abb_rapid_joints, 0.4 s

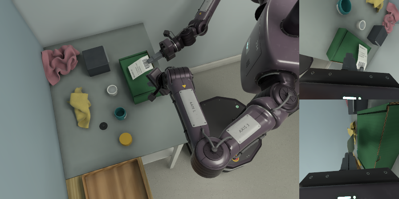R joints 57 56 -101 117 26 -18 -29, 525 -30 946, 75 63 -20, -18 -11 -98, 0. L joints 103 51 -107 122 -54 -16 36, 500 98 969, 46 -29 -84, 71 -45 54, 0. Torso joints 717. Base. Camera 404 610 1953, 8 -40 -91, -99 -17 -1
T_ROB_R: MoveAbsJ [57.4,55.9,-100.8,117.2,25.5,-18.3,-29.1], vmax, fine, tool0;
T_ROB_R: g_MoveTo 0.1;
T_ROB_L: MoveAbsJ [103.5,50.9,-106.7,122.4,-53.9,-16.5,35.5], vmax, fine, tool0;
T_ROB_L: g_MoveTo 0.0;
Set_torso [717.2];
Set_base [0.0,0.0,0.0];

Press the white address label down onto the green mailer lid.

T_ROB_R: MoveAbsJ [54.4,53.6,-101.6,112.9,28.5,-15.6,-30.7], vmax, fine, tool0;
T_ROB_R: g_MoveTo 0.0;
T_ROB_L: MoveAbsJ [100.2,41.8,-106.0,111.9,-52.0,-16.4,34.7], vmax, fine, tool0;
T_ROB_L: g_MoveTo 0.4;
Set_base [0.0,0.1,0.0];
